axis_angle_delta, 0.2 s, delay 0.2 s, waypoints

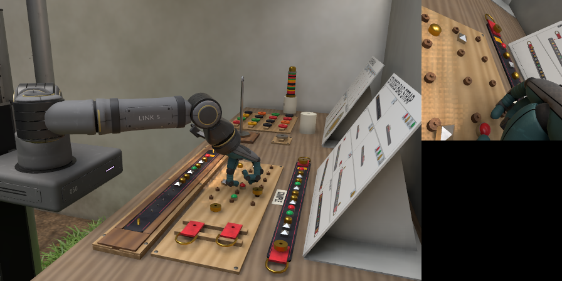R 586 46 792, 0 0 -100, 76 66 0, 14, tips 14 20 91, 14 57 92, 6 37 62. Base. Camera 778 -741 1140, -32 91 -28, 94 33 1

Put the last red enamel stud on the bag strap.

position: 0.0 0.0 -0.8; gripper: 0.6; thumb: 0.0 0.5 0.0; index: 0.0 -0.8 0.0; middle: 0.0 0.0 -0.2
base: 0.0 0.0 0.0
